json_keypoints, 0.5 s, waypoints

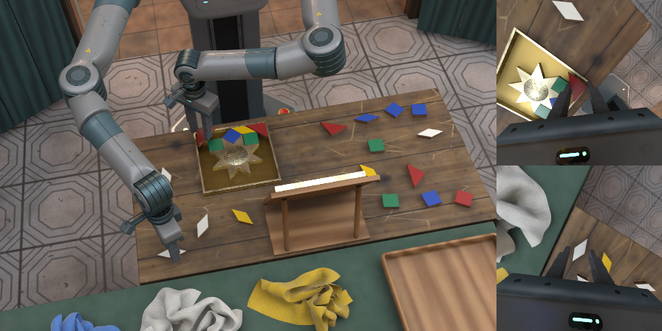R 777 -272 36, 0 0 -100, -94 -34 0, 47. L 423 -145 44, 0 0 -100, -71 -70 0, 40. Base. Camera 1609 -151 1471, -59 7 -81, 18 98 -5
{"right": {"points": [776.9, -272.5, 155.8, 808.8, -260.8, 35.9, 745.7, -283.9, 35.7]}, "left": {"points": [422.6, -144.8, 164.0, 401.9, -165.8, 43.9, 444.4, -123.8, 44.1]}, "base": [0.0, 0.0, 0.000]}

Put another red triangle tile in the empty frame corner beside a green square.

{"right": {"points": [776.0, -273.4, 142.0, 807.8, -261.9, 22.0, 744.5, -284.5, 21.9]}, "left": {"points": [419.1, -147.4, 150.9, 399.8, -166.9, 30.8, 439.5, -127.7, 31.0]}}
